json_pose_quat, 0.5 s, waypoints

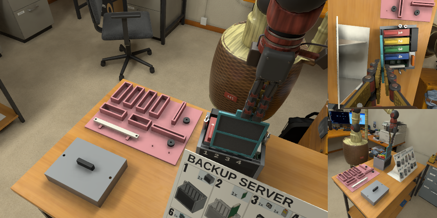R 559 182 329, 0 1 -100, -93 -36 0, 5. Camera 991 269 737, -54 -43 -72, -64 77 2
{"arm": {"position": [0.559, 0.182, 0.329], "rotation": [0.003, -0.824, 0.567, 0.001], "gripper": 0.005}}

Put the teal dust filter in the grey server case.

{"arm": {"position": [0.558, 0.182, 0.310], "rotation": [0.003, -0.826, 0.564, 0.001], "gripper": 0.000}}
